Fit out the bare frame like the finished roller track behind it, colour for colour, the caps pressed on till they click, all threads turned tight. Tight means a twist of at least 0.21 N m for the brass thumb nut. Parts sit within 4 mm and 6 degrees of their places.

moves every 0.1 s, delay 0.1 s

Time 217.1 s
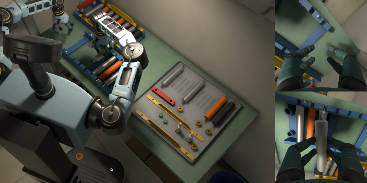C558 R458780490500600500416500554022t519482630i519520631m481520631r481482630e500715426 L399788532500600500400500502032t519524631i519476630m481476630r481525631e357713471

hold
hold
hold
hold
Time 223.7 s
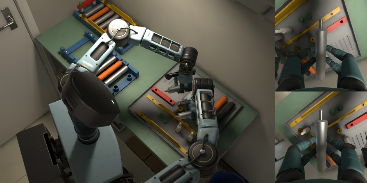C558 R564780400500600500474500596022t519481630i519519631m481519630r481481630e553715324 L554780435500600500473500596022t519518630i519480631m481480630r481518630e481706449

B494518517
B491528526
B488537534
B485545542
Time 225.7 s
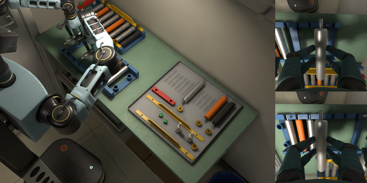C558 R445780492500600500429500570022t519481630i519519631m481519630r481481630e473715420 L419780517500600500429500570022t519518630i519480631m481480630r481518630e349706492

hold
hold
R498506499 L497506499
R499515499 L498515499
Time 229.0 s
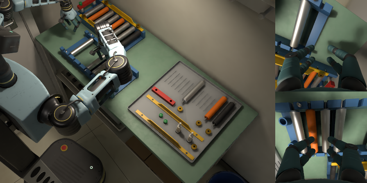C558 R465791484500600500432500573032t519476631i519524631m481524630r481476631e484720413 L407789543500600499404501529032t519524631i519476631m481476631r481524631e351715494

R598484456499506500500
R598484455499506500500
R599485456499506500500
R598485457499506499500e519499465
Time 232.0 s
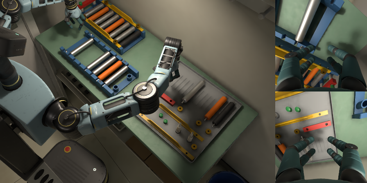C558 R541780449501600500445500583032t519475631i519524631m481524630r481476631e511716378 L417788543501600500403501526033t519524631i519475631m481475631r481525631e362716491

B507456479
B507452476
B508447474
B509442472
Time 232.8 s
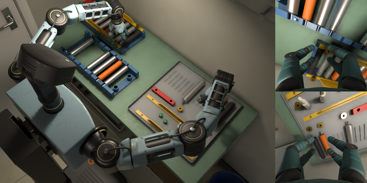C558 R589780404500600500458500591032t519475631i519524631m481524630r481476631e549716338 L480788515500600500408500540033t519524631i519475631m481475631r481525631e418716472

B510430466
B510429466
B511429465
B510430466
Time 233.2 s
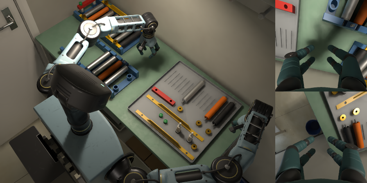C558 R617780369500600500467500594032t519475631i519524631m481524630r481476631e571716308 L520788491500600500413500549033t519524631i519475631m481475631r481525631e454715454

B510432466
B510434468
B510436469
B509439470
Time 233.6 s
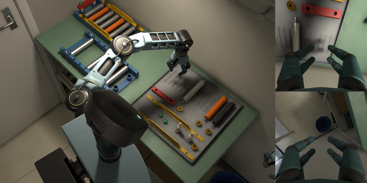C558 R642781333500600500477500597032t519475631i519524631m481524630r481476631e589716276 L557788463500600500418500557033t519524631i519475631m481475631r481525631e487715434

B508443472
B508447474
B507452477
B506458479
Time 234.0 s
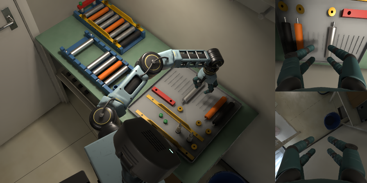C558 R660781300500600500485500599032t519475631i519524631m481524630r481476631e602716248 L586788437500600500423500564033t519524631i519475631m481475631r481525631e514715414

B506464482
B505470485
B504476489
B503482492
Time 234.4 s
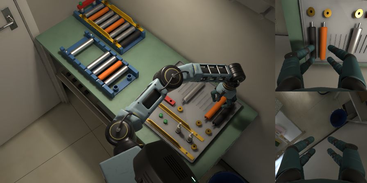C558 R669781278500600500490500600032t519475631i519524631m481524630r481476631e610716230 L603788419500600500427500568033t519524631i519475631m481475631r481525631e530716400

B502488495
hold
hold
hold
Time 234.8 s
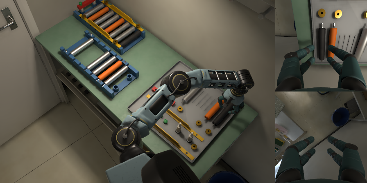C558 R673781271500600500492500600032t519475631i519524631m481524630r481476631e612716223 L609788413500600500428500569033t519524631i519475631m481475631r481525631e535716395

hold
hold
hold
hold
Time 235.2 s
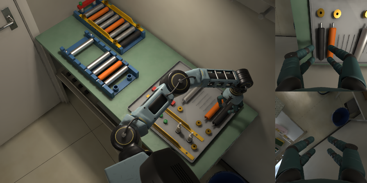C558 R672780272500600500492500600032t519475631i519524631m481524630r481476631e612716224 L608788414500600500428500569033t519524631i519475631m481475631r481525631e535716395

hold
L498499500
hold
hold
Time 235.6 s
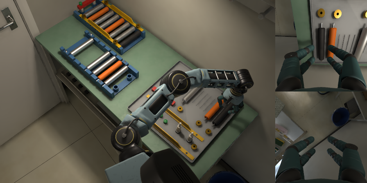C558 R672780271500600500492500600032t519475631i519524631m481524630r481476631e612716224 L609788413500600500428500569033t519524631i519475631m481475631r481525631e535716395

hold
L498507499
L498517500
L498530500500499500500
L499539501
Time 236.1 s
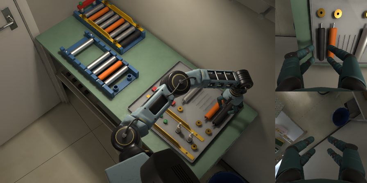C558 R672780271500600500492500600032t519475631i519524631m481524630r481476631e612716224 L608790413500600500428500569033t519524631i519475631m481475631r481525631e535716395

L499546500
L499548500
L498543499
L498533499t500495500i500505500m500505500r500495500
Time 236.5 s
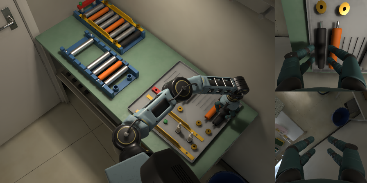C558 R672780271500600500492500600032t519475631i519524631m481524630r481476631e612716224 L609804414500600500427500568033t519524631i519475631m481475631r481525631e538724392

L498520499
L498511499t500495500r500495500
Lt500495498i500507498m500507498r500492497
Lt500483493i500524490m500524490r500475489
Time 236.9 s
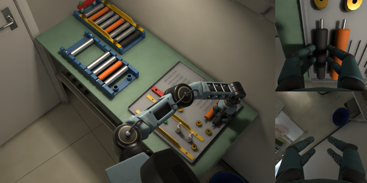C558 R672780271500600500492500600032t519475631i519524631m481524630r481476631e612716223 L609812414500600500427500568026t519521631i519479631m481479631r481521631e540730390

Lt500473486i500538478m500538478r500461477
L499501499t500470484i500542473m500542473r500458473
Lt500471485
Lt500472485
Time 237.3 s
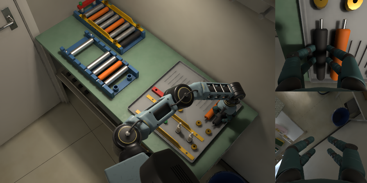C558 R672780271500600500492500600032t519475631i519524631m481524630r481476631e612716224 L608812414500600500427500568022t519519630i519480630m481480630r481519630e540730390

R499503500 L499497499
R499509500 L499490499
R499519499 L499476495500502500500
R499528498 L500457488500506500500
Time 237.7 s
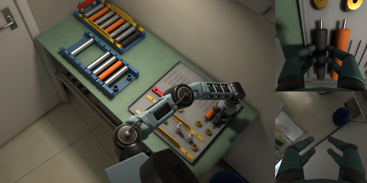C558 R672781271500600500492500600032t519475631i519524631m481524630r481476631e612716224 L609812414500600500427500568022t519518630i519480630m481480630r481518630e540730390

R497532497 L502442471500516500500
R497530497 L506434445500531500500
R497524498 L510437421500544500500
L513446406500553501500
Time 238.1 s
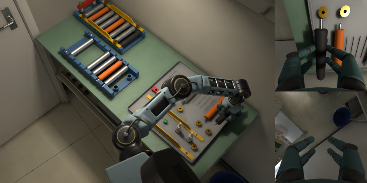C558 R672791271500600500492500600032t519475631i519524631m481524630r481476631e612720224 L610797406501600500438500578022t519518630i519480630m481480630r481518630e537719394

L513459407500553501500
L511470420500545501500e519484478
R499500500 L507480442499533500500e516490482
L503488466499520500500e510494488
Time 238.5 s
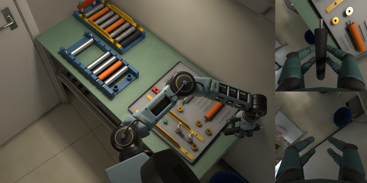C558 R672794271500600500492500600032t519475631i519524631m481524630r481476631e612722225 L615783379500600501488499599022t519518630i519480630m481480630r481518630e540711390

L500494484
hold
hold
hold
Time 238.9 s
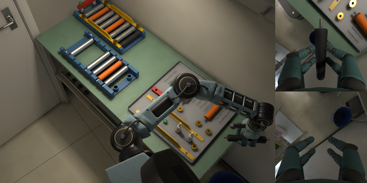C558 R672794271500600500492500600032t519475631i519524631m481524630r481476631e612722225 L616780370500600500505500600022t519518630i519480630m481480630r481518630e542709387

hold
B500503505
B500508516
B500514529
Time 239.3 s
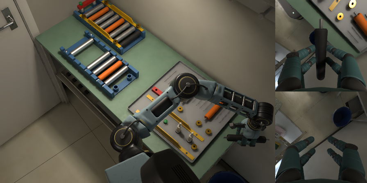C558 R672795273500600500491500600032t519475631i519524631m481524630r481476631e612722226 L615780371500600500504500600022t519518630i519480630m481480630r481518630e542709388

B500520541
Lt500473486i500542472m500542472r500460474 B500525551
B500530560
B499533568
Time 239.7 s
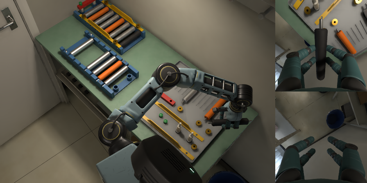C558 R667795303500600500478500598032t519475631i519524631m481524630r481476631e614722245 L598780393500600500491500600022t519518630i519480630m481480630r481518630e526709398

B499536574
B499538578
B499539579
B498539579
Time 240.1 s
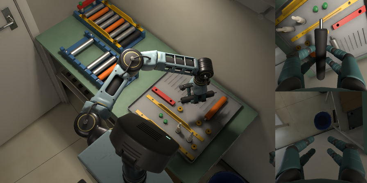C558 R651795352500600500457500590032t519475631i519524631m481524630r481476631e612722282 L564780425500600500470500595022t519518630i519480630m481480630r481518630e493709414

B498538577
B499536573
B499532567
B499528559
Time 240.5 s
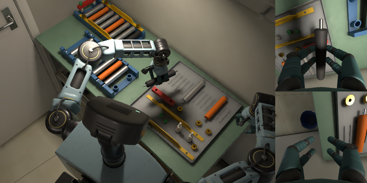C558 R623794396500600500438500579032t519475631i519524631m481524630r481476631e600722320 L522780448500600500449500586022t519518630i519480630m481480630r481518630e455709422

B500524549
B500519537
B500513526
B500506514
